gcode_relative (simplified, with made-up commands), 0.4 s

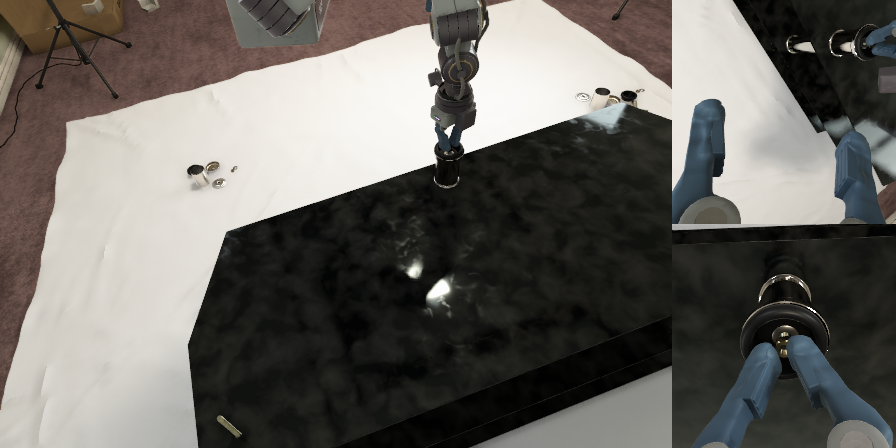R 328 -207 548, 0 0 -100, 78 62 0, 6. L 304 31 719, 17 -37 -91, -38 -88 28, 72. Base. Camera 258 -907 1145, -17 62 -77, 98 12 -12

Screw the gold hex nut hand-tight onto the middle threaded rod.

T1 G91 G1 X-0.7 Y0.3 Z-5.0 A0.1 B0.2 C22.2 S7.8
